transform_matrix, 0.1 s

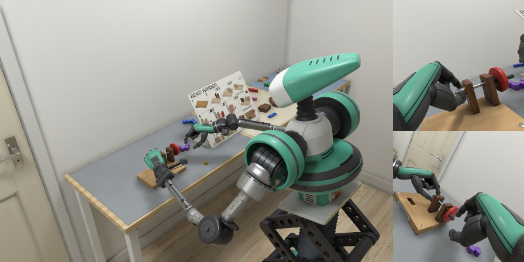R 595 94 906, 35 47 -81, 67 48 57, 19, tips 15 22 124, 15 69 125, 6 43 74, -10 40 66, -21 39 59. L 652 246 879, 61 -50 -62, -71 0 -70, 3, tips 15 -33 124, 16 -58 126, 7 -45 63, -10 -42 56, -22 -42 51. Base. Camera -470 1009 1773, 65 -58 -50, -69 -72 -6
right matrix: -0.660 0.666 0.348 0.595 0.737 0.482 0.474 0.094 0.148 0.569 -0.809 0.906; gripper: 0.019; thumb: 0.015 0.022 0.124; index: 0.015 0.069 0.125; middle: 0.006 0.043 0.074; ring: -0.010 0.040 0.066; little: -0.021 0.039 0.059
left matrix: -0.351 -0.710 0.610 0.652 -0.867 0.000 -0.498 0.246 0.354 -0.704 -0.616 0.879; gripper: 0.003; thumb: 0.015 -0.033 0.124; index: 0.016 -0.058 0.126; middle: 0.007 -0.045 0.063; ring: -0.010 -0.042 0.056; little: -0.022 -0.042 0.051
base: 0.000 0.000 0.000

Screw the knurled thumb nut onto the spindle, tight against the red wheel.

right matrix: -0.706 0.619 0.343 0.579 0.708 0.602 0.369 0.091 0.022 0.503 -0.864 0.903; gripper: 0.018; thumb: 0.015 0.021 0.124; index: 0.015 0.071 0.125; middle: 0.006 0.043 0.075; ring: -0.010 0.040 0.067
left matrix: -0.351 -0.711 0.610 0.652 -0.867 0.001 -0.498 0.246 0.353 -0.704 -0.617 0.879; gripper: 0.000; thumb: 0.017 -0.047 0.120; index: 0.018 -0.043 0.120; ring: -0.010 -0.041 0.057; little: -0.021 -0.042 0.051
